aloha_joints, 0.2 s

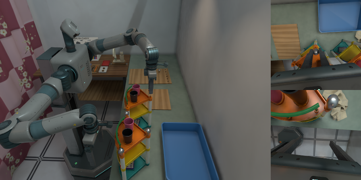R joints 83 96 -72 117 95 -99 22, 383 -580 256, 0 0 -100, 0 -100 0, 128. L joints 112 -7 -100 62 115 -89 78, 623 -149 347, 0 0 -100, 18 -98 0, 26. Torso joints 753. Base. Camera 668 -1091 1031, -12 80 -59, 99 14 -2
[1.954, -0.125, -1.753, 1.089, 2.015, -1.550, 1.353, 0.20, 1.452, 1.670, -1.264, 2.039, 1.665, -1.734, 0.379, 1.00, 0.753, 0.000, 0.000, 0.000]

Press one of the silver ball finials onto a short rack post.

[1.946, -0.122, -1.758, 1.097, 2.009, -1.541, 1.356, 0.00, 1.453, 1.670, -1.263, 2.040, 1.665, -1.735, 0.380, 1.00, 0.753, 0.000, 0.000, 0.000]
